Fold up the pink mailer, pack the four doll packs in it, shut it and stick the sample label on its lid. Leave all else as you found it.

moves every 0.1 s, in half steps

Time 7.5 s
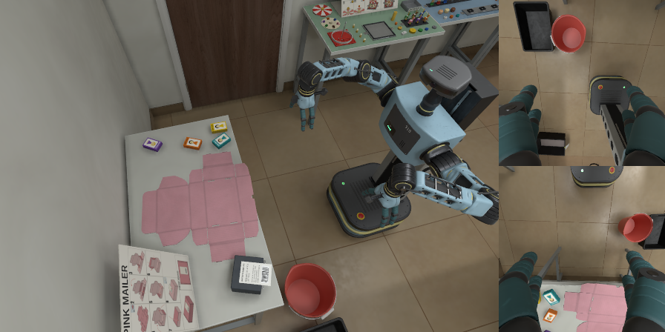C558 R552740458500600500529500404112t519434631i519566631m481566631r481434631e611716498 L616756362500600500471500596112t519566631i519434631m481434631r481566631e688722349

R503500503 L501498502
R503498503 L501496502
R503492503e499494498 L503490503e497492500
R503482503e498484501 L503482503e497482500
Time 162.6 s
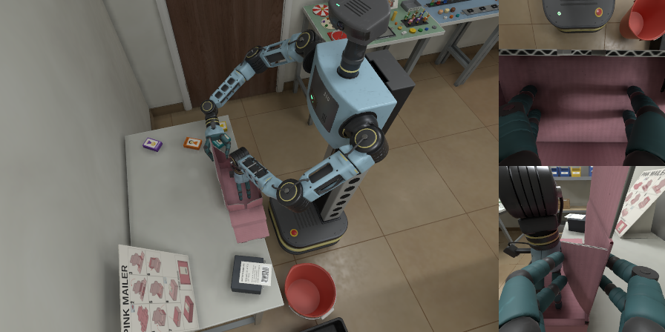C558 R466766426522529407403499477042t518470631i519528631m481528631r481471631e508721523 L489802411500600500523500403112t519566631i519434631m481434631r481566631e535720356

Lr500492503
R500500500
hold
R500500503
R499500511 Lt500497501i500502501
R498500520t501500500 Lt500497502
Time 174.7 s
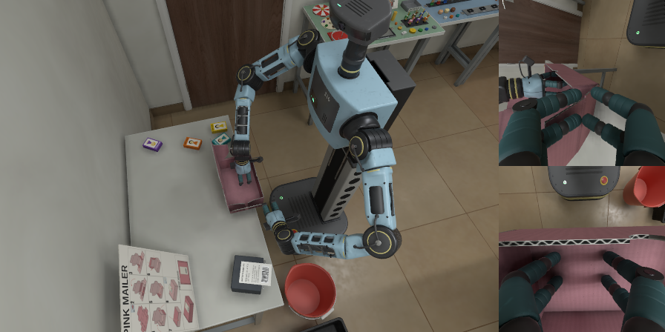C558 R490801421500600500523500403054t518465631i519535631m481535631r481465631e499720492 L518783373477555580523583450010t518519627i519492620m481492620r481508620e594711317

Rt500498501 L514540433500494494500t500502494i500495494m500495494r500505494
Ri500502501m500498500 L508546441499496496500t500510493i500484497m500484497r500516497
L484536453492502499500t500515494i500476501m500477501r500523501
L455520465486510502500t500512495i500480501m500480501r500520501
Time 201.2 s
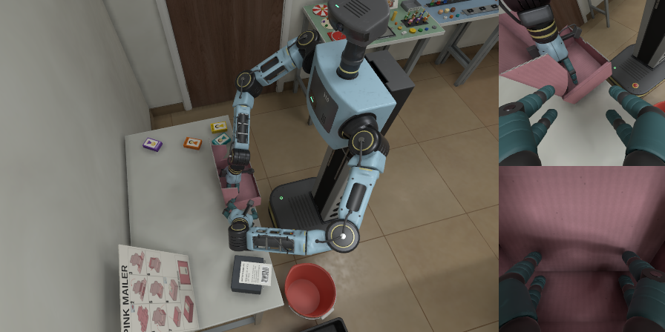C558 R473799407472596493525501403104t519440631i519560631m481561631r481440631e499718482 L491766364499572570587535465069t519543631i519457631m481457631r481542631e566710320

R477498504 L516494494471526519500
R490498503 L518494493471526519500
L518494493471528519500
L516494494470528520500
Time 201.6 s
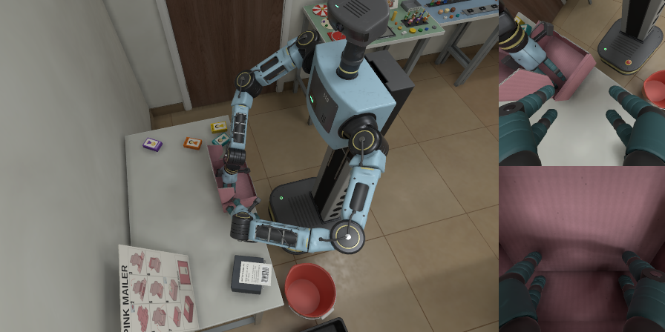C558 R470798407472596493527501404104t519440631i519560631m481561631r481440631e499717481 L493765362500583555575537445069t519543631i519457631m481457631r481542631e568706318

L516494494470528520500
R501500502 L516494494471526519500
L518494493471526519500
L518494493471526519500
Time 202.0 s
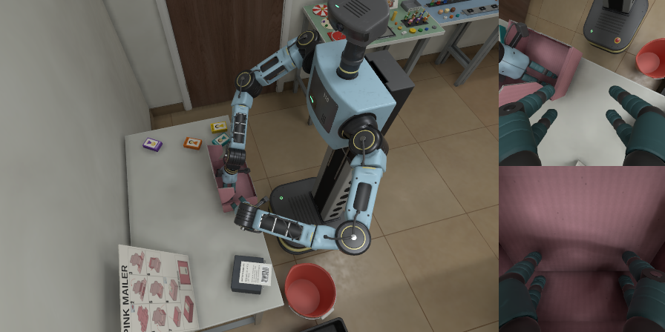C558 R470798407471596493527501404104t519440631i519560631m481561631r481440631e499717481 L496765360497591541561534429069t519543631i519457631m481457631r481542631e571704316

L518494493470528520500
L517494496470528520500
L517494496471528519500
L519494494471526519500
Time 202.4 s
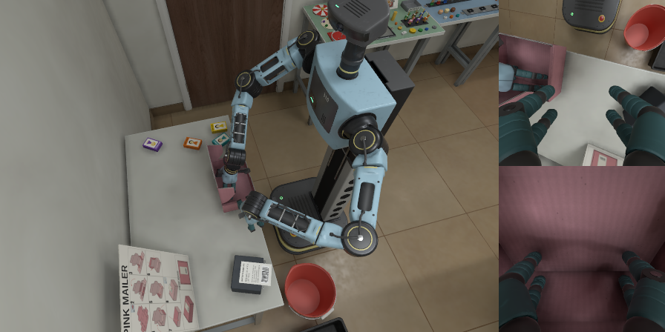C558 R470799407471596493527501404104t519440631i519560631m481561631r481440631e499717481 L499764358490597523541525412069t519543631i519457631m481457631r481542631e574701315

L525492489474524519500
L530492485477520517500
L525494489486514509500
hold
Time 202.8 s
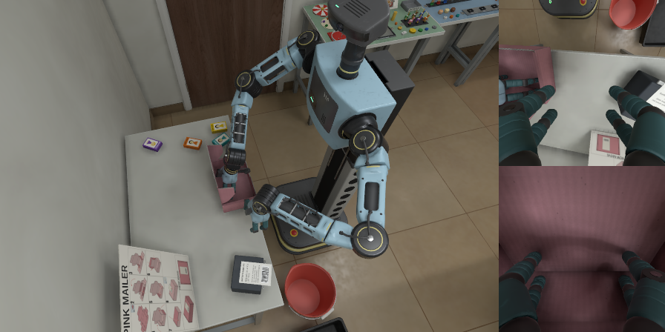C558 R470798407471596493527501404104t519440631i519560631m481561631r481440631e499717481 L503763355482598511527516405069t519543631i519457631m481457631r481542631e580698313

hold
hold
L500498503
hold
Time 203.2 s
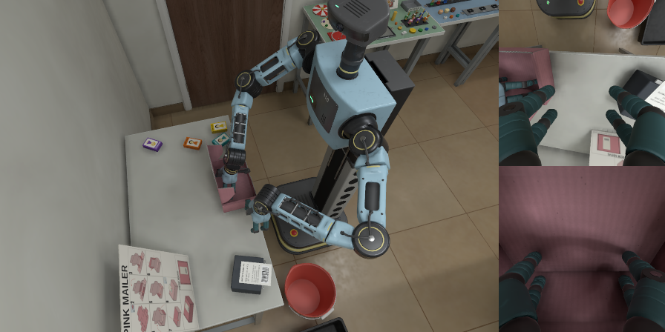C558 R470799407471596493527501404104t519440631i519560631m481561631r481440631e499717481 L503763355482598511526515405069t519543631i519457631m481457631r481542631e580698313

R504498505
R502498506 L504496502
R502498506 L504496502498500501500
L503498503
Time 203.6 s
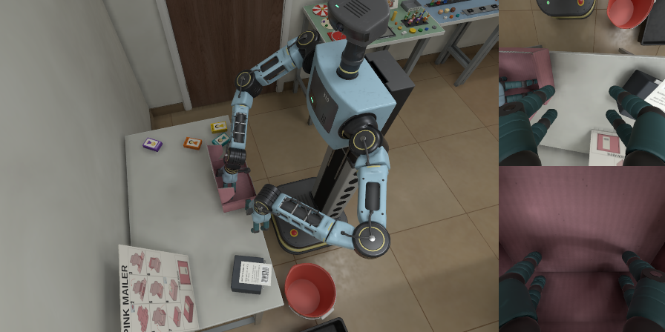C558 R470798408471596493527501404104t519440631i519560631m481561631r481440631e499717482 L503762355482598511526515405069t519543631i519457631m481457631r481542631e580698313

hold
hold
hold
hold
B501500500
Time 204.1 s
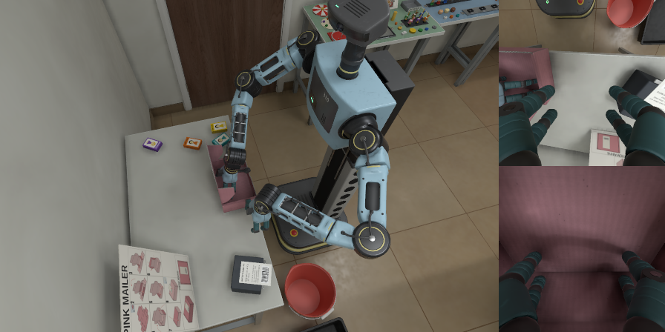C558 R470798408471596493527501404104t519440631i519560631m481561631r481440631e499717482 L503763355482598510526515405069t519543631i519457631m481457631r481542631e580698313

B503500500
B505500500
B506499500
B507499499
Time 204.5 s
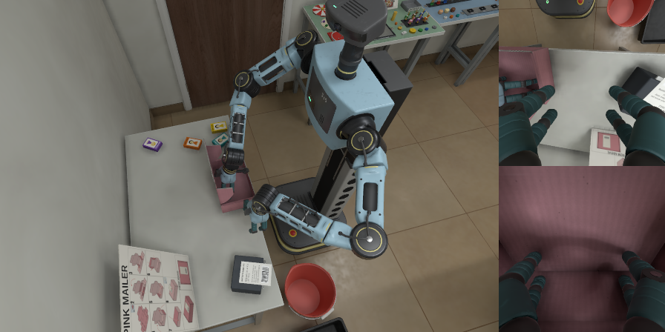C558 R468798407471596493527501404104t519440631i519560631m481561631r481440631e497717481 L501763354482598510526515405069t519543631i519457631m481457631r481542631e578698313

B508499499
B509499499
B510499500
B510499500
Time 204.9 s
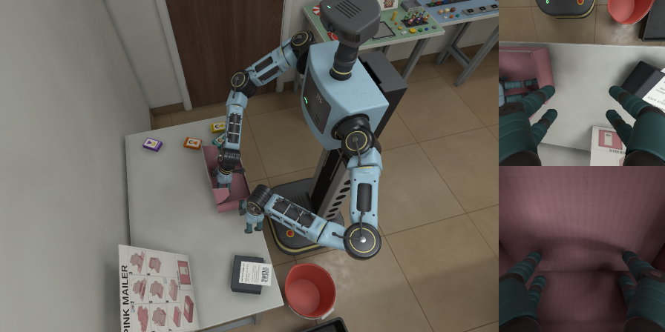C558 R463798407471596493526501404104t519440631i519560631m481561631r481440631e493717481 L497762354482598510526515405069t519543631i519457631m481457631r481542631e574698312

B510499500
B510499499
B509499499
B508499500
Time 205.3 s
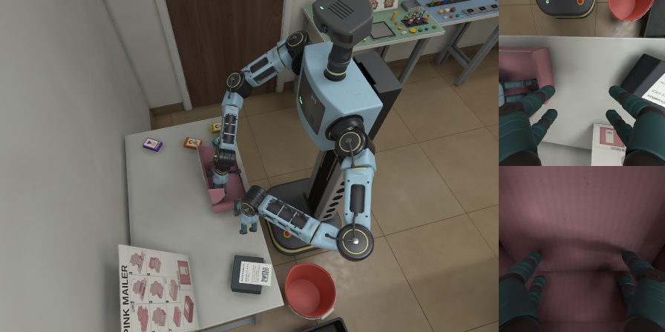C558 R459798406471596493526501404104t519440631i519560631m481561631r481440631e489717481 L493763353482598510526515404069t519543631i519457631m481457631r481542631e570698311

B508500500
B507500500
B505500499
hold
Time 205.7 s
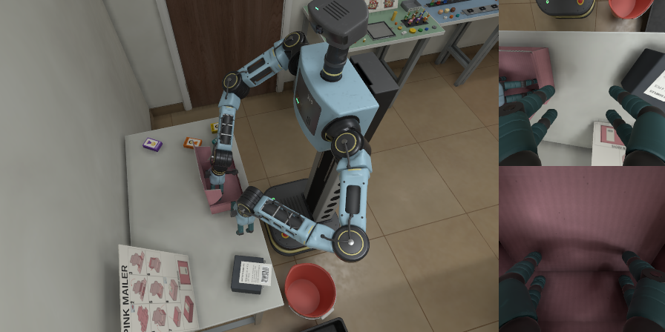C558 R457799406471596493526501403104t519440631i519560631m481561631r481440631e486717480 L490763353482598510526515404069t519543631i519457631m481457631r481542631e567698311

B501499500
hold
B502500500
B504500500
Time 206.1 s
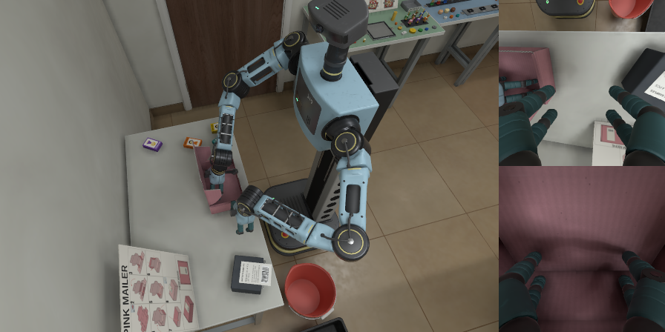C558 R456798406471596493526501403104t519440631i519560631m481561631r481440631e485717480 L490762353482598510526515404069t519543631i519457631m481457631r481542631e566698311

B505500500
B506500500
B508499499
B509499499
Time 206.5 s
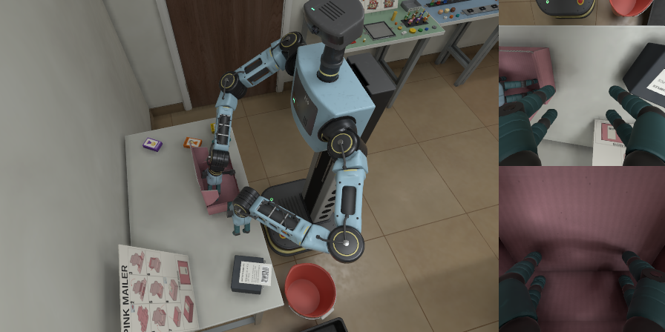C558 R453798406471596493526501403104t519440631i519560631m481561631r481440631e483717480 L486763352482598510525515404069t519543631i519457631m481457631r481542631e563698310

B509499500
B509499500
B510499499
B510499499
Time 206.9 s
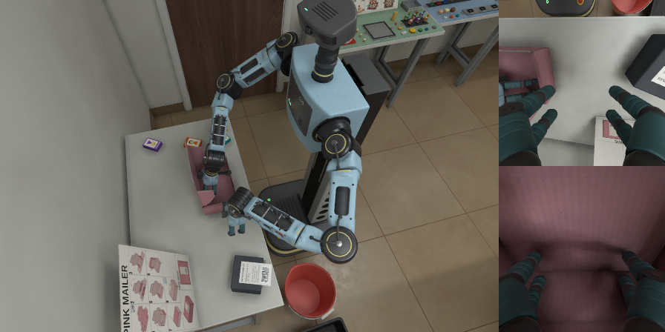C558 R449798405471596493526501403104t519440631i519560631m481561631r481440631e479717479 L483763352482598510525515404069t519543631i519457631m481457631r481542631e559698309

B510499500
B509499500
B508499499
B507499499
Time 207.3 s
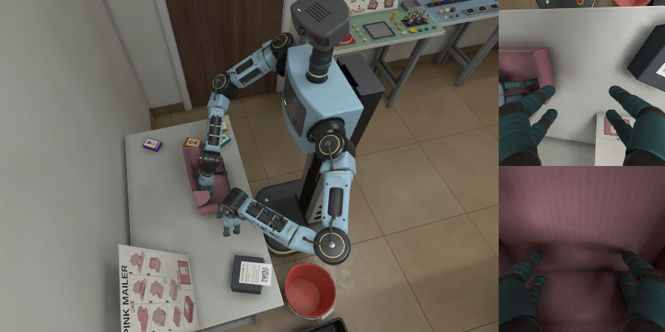C558 R445798405471596493526501403104t519440631i519560631m481561631r481440631e475717479 L478763351482598510525515404069t519543631i519457631m481457631r481542631e555698309

B506500500
B504500500
B503500500
hold
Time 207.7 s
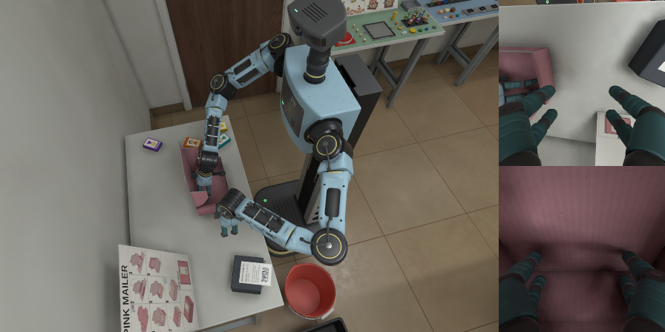C558 R443798404471596493526501403104t519440631i519560631m481561631r481440631e473717478 L476763351482598510525515404069t519543631i519457631m481457631r481542631e553698308

hold
B502500500
B504499500
B505499499
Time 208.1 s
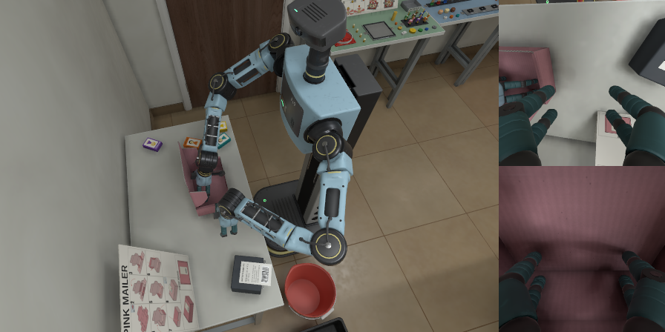C558 R442798404471596493526501403104t519440631i519560631m481561631r481440631e472717478 L475762351482598510525515404069t519543631i519457631m481457631r481542631e552698308

B507499499
B508500500
L501498502 B509499500
B509499499
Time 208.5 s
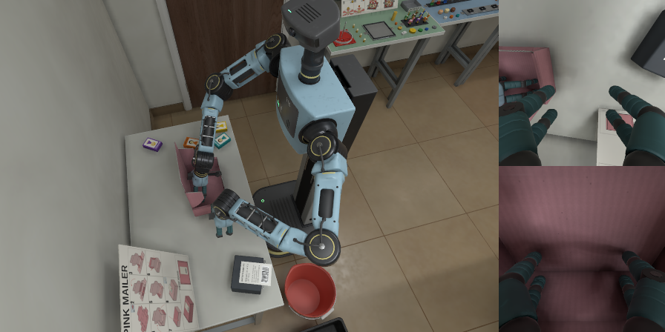C558 R438798404471596493526501403104t519440631i519560631m481561631r481440631e469717478 L471763350482598510525515404069t519543631i519457631m481457631r481542631e548698308

B510499499
B510499500
B510499500
B509499500
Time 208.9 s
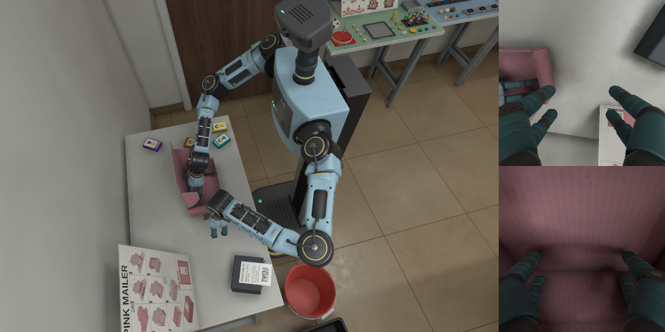C558 R434798403471596493525501403104t519440631i519560631m481561631r481440631e464717477 L467762350482598510525515404069t519543631i519457631m481457631r481542631e544698307

B509500499
B508500499
B506499500
B504499500
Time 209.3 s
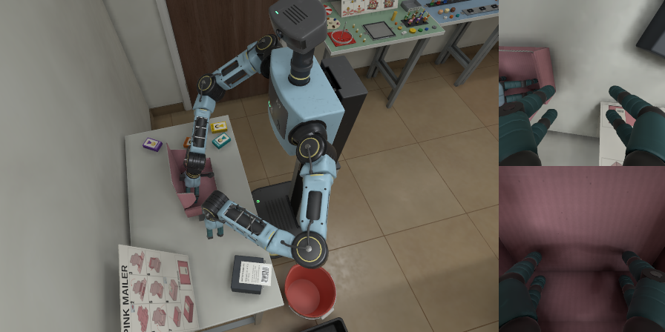C558 R431799403471596493525501403104t519440631i519560631m481561631r481440631e461717477 L464763349482598510525515404069t519543631i519457631m481457631r481542631e540698307

B503500500
hold
hold
hold
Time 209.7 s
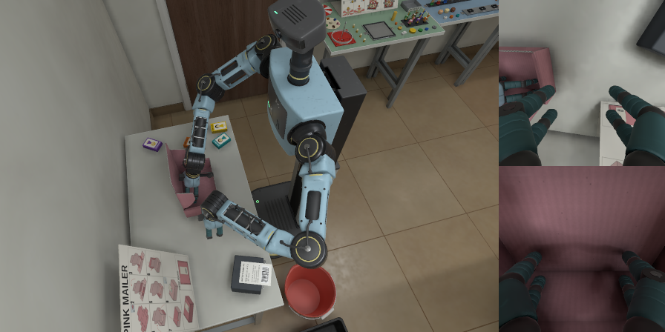C558 R430798403471596493525501403104t519440631i519560631m481561631r481440631e460717477 L463762349482598510525515404069t519543631i519457631m481457631r481542631e539698306

hold
hold
R501484502
R507470505t500506500i500495500m500494500r500505500
R533456511502496499500t500512500i500489500m500488500r500511500
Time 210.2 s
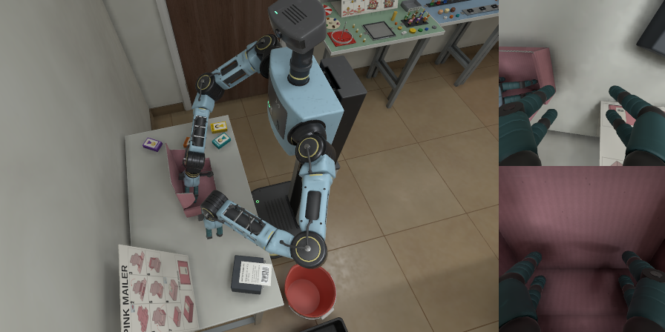C558 R431796403471596493525501403102t519441631i519559631m481560631r481441631e460716477 L463762349482598510525515404069t519543631i519457631m481457631r481542631e539698306

R564450520502494496500t500512500i500489500m500488500r500511500
R583444524502488493500t500511500i500489500m500489500r500510500
R589438527504486492500t500505500i500491500m500496500r500509500
R581434534507482489500t500504500i500496500m500495500r500504500
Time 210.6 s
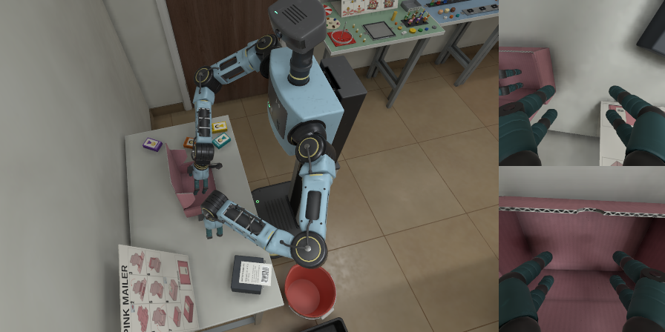C558 R443786406474596492531501405076t519455631i519547631m481547631r481453632e458714485 L463762349482598510525515404069t519543631i519457631m481457631r481542631e539698306

R570436543507482489500i500496500m500496500r500503500e485470539
R554450564507482489500t500503500i500496500m500495500r500503500
R541468586507482489500t500511499i500483499m500484499r500516499
R530484603507482489500t500504500i500495500m500495500r500505500
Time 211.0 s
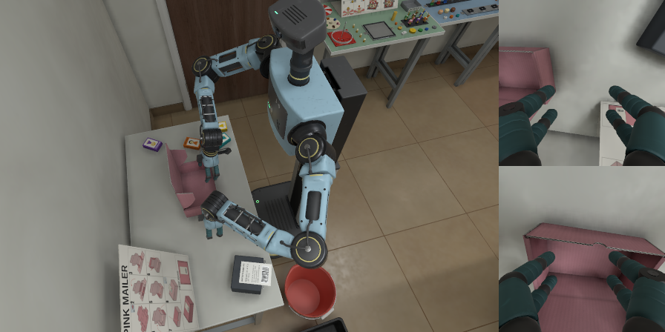C558 R454777416481598493542502409065t519460631i519540631m481541631r481459632e456709495 L463763349482598511525515404069t519543631i519457631m481457631r481542631e539698306

R522492610507482489500t500497500i500503500m500502500r500498500
R519498612507482489500t500494500
R518500611508482488500
R518500611508482488500
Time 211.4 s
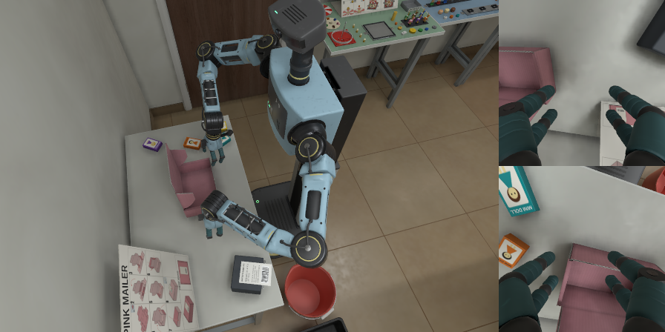C558 R457776434487599494551502414067t519458631i519541631m481541631r481458632e459705513 L463762349482598510525515404069t519543631i519457631m481457631r481542631e539698306

R516498609507482489500
R516500609507482489500
R516500609507482489500
R516504609507482489500
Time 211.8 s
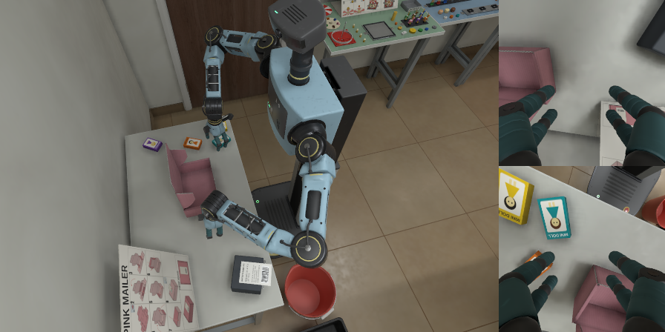C558 R461776456495600497562501421069t519457631i519543631m481542631r481457632e468700530 L463762349482598510525515404069t519543631i519457631m481457631r481542631e539698306

R517514604507482489500
R514542582
R511564553
R508554528
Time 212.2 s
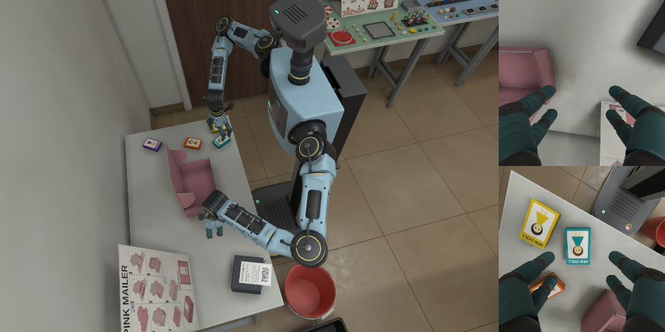C558 R463782471500600500568500427070t519457631i519543631m481542631r481457632e477697540 L463762350482598510525515404069t519543631i519457631m481457631r481542631e539698306

R502528512
hold
R503500500
hold
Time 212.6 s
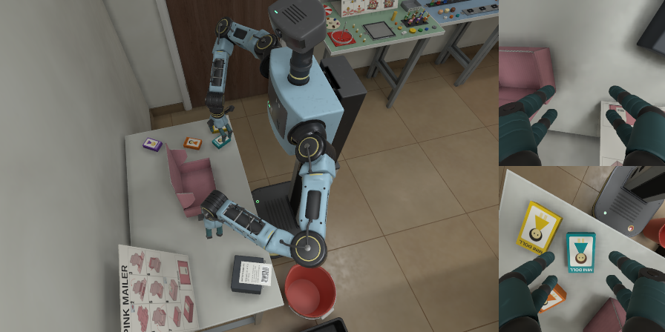C558 R463786473500600500568500427070t519457631i519543631m481542631r481457632e478698540 L463762349482598510525515404069t519543631i519457631m481457631r481542631e539698306

R503502500
R498518501e491502492
R497538503500502500500
R498554501
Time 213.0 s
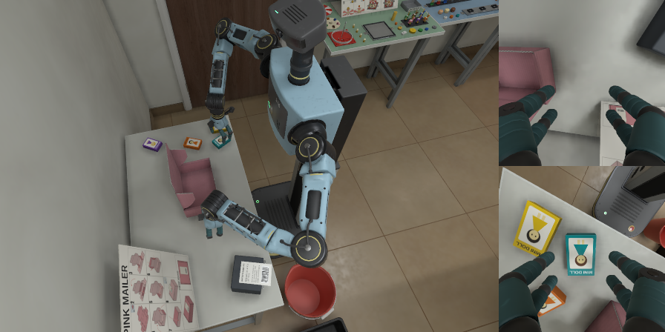C558 R463789473500600500568500426070t519457631i519543631m481542631r481457632e477699539 L463762349482598510525515404069t519543631i519457631m481457631r481542631e539698306

R501560502
R503556500
R503546500
R503528500
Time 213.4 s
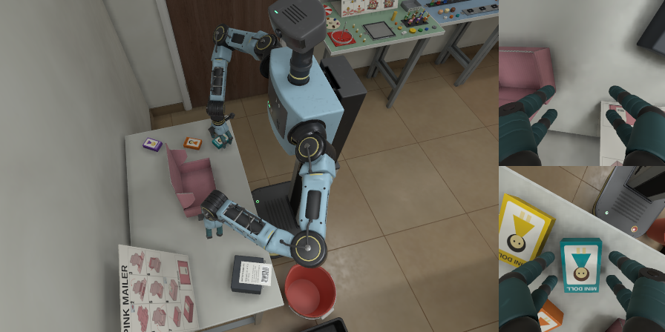C558 R463798473500600500567500426070t519457631i519543631m481542631r481457632e475703536 L463762349482598510525515404069t519543631i519457631m481457631r481542631e539698306

hold
hold
Rt500506501i500496500m500495500r500504500
hold
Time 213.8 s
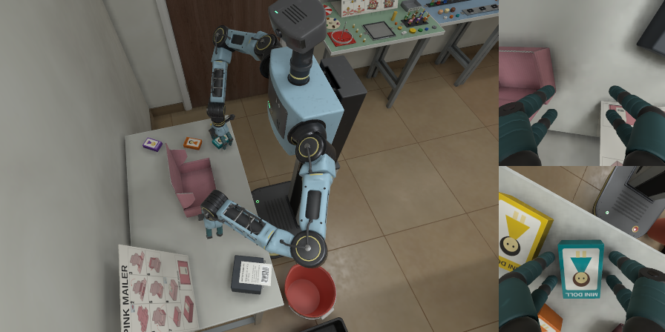C558 R463801473500600500567500426068t519458631i519542631m481542631r481457632e475704535 L463762349482598510525515404069t519543631i519457631m481457631r481542631e539698306

Rt500505500i500496500
Rt500505500i500496500m500495500r500504500
Rt500505500i500496500m500495500r500504500
Rt500505500i500495500m500495500r500504500
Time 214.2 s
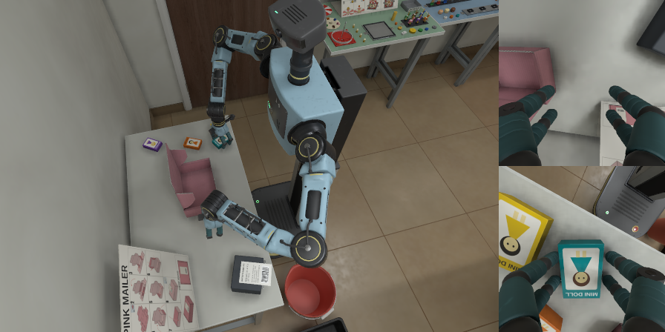C558 R463801473500600500567500426056t519466631i519538631m481536631r481462632e475704535 L463762349482598510525515404069t519543631i519457631m481457631r481542631e539698306

Rt500505500i500495500m500495500r500504500
Rt500505500i500495500m500495500r500505500
Rt500501500i500495500m500495500r500505500
Ri500500499m500500499r500505500
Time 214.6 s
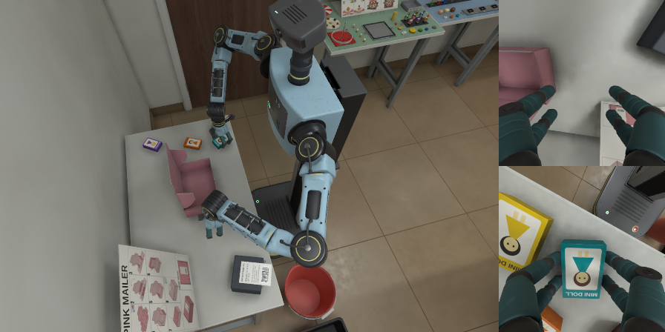C558 R463801473500600500567500426049t519469632i519534632m481532631r481466632e475704535 L463762349482598510525515404069t519543631i519457631m481457631r481542631e539698306

Rt500502499i500498499m500498499r500502499
Rt500506499i500493499m500493499r500507499
Rt500509498i500487498m500486498r500511498
Rt500509498i500486498m500486498r500512498
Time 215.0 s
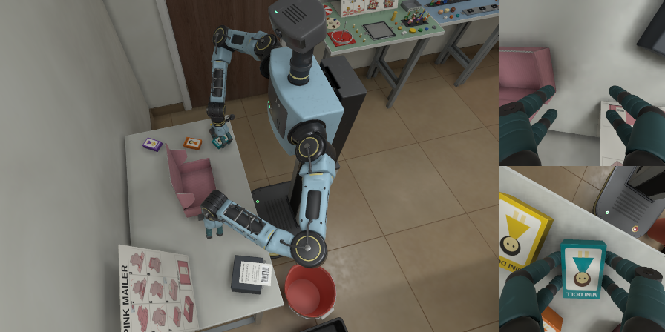C558 R463801473500600500567500426047t519470631i519533631m481531631r481468631e475704535 L463762349482598510525515404069t519543631i519457631m481457631r481542631e539698306

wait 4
R500498500
hold
R502500499
R502500499
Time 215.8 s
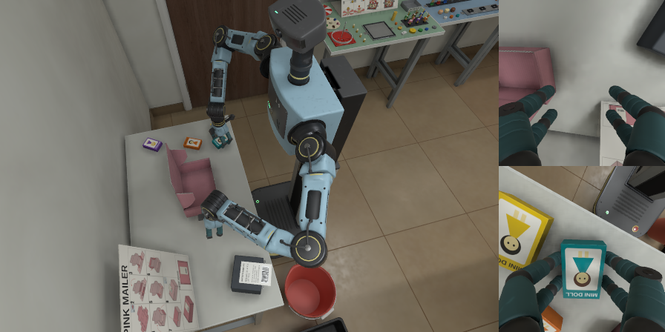C558 R463801473500600500567500426047t519470631i519533631m481531631r481468631e474704535 L463762349482598510525515404069t519543631i519457631m481457631r481542631e539698306

hold
hold
R500458500
R498418494500502500500
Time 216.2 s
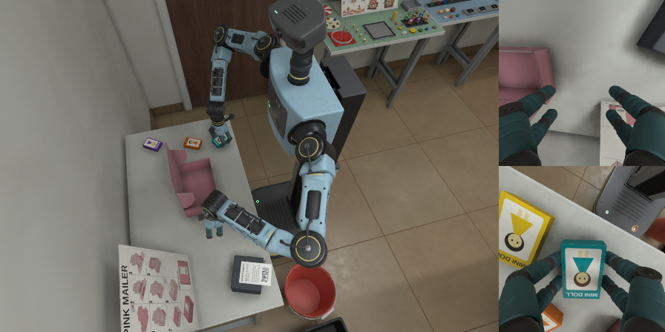C558 R463797472500600500567500426047t519470631i519533631m481531631r481468631e475703536 L463762349482598510525515404069t519543631i519457631m481457631r481542631e539698306

R485400473500510500500
R467410449500518500500
R454428427500522500500e451492455
R446442415500524500500e441498437
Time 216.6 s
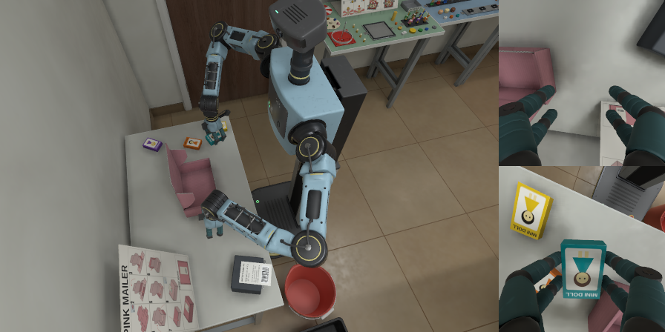C558 R457782463500600500559500419047t519470631i519533631m481531631r481468631e471699534 L463762350482598510525515404069t519543631i519457631m481457631r481542631e539698306

R447454406500524500500e440502425
R453460401500524500500
R469470395500524500500
R485478389498524501500
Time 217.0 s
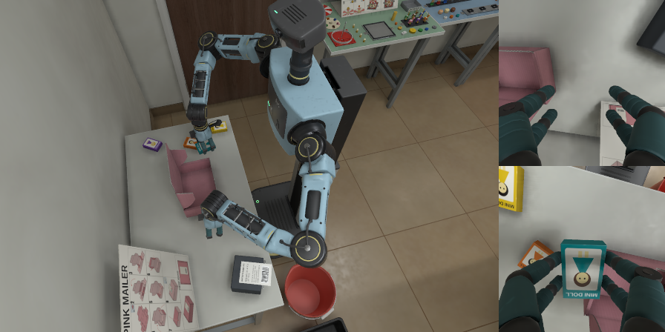C558 R448775444500600501546501411047t519470631i519533631m481531631r481468631e461700519 L463762349482598510525515404069t519543631i519457631m481457631r481542631e539698306

R502488385498524501500
R514496383498524501500
R521502385498524501500e479520392
R524502386498522501500e486516391
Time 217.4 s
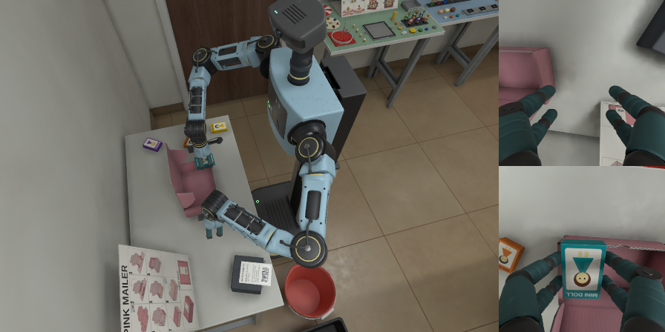C558 R450775423500600501532501405047t519470631i519533631m481531631r481468631e455704500 L463762349482598510525515404069t519543631i519457631m481457631r481542631e539698306

R521504385498516501500
R517508386498510501500
R500522392
R485534405
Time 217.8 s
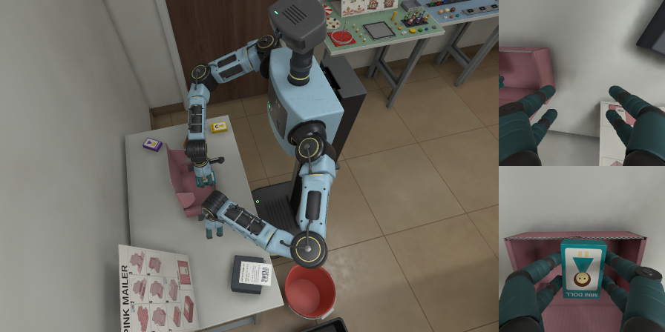C558 R452777402501600501525501403047t519470631i519533631m481531631r481468631e455707479 L463762349482598510525515404069t519543631i519457631m481457631r481542631e539698306

R482528439
hold
hold
hold
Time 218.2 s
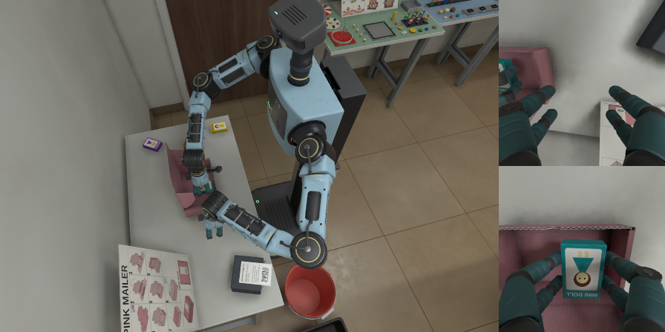C558 R450780396500600501526501403047t519470631i519533631m481531631r481468631e457709471 L463762349482598510525515404069t519543631i519457631m481457631r481542631e539698306

R501500504
R501500502498500501500
hold
R497504503
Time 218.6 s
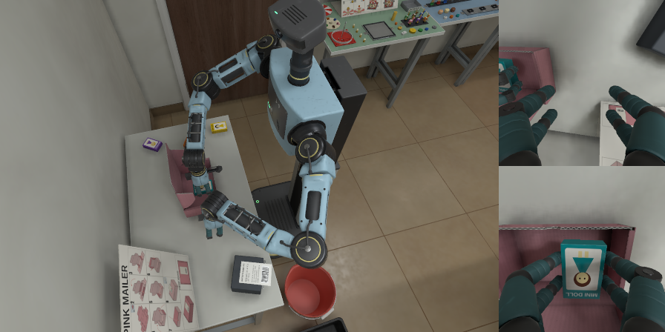C558 R450780396500600500526500403047t519470631i519533631m481531631r481468631e457709471 L463763349482598510525515404069t519543631i519457631m481457631r481542631e539698306

R490514501
R487530500
R494548500
R498562501
